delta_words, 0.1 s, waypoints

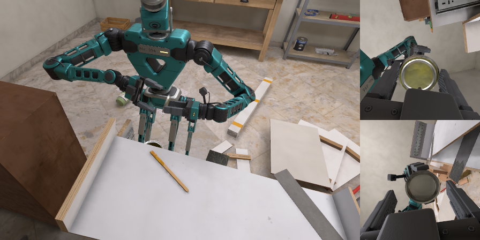R -88 556 687, 89 19 -43, -33 90 -29, 94. L -29 583 670, -98 1 18, -17 -38 -91, 73. Camera 846, 2 70 71, 100 -3 0

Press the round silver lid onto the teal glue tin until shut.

R right 0 tipaway 0 L left 1 up 4 away 2 tipaway 2 ccw 1 tipleft 2 close 10
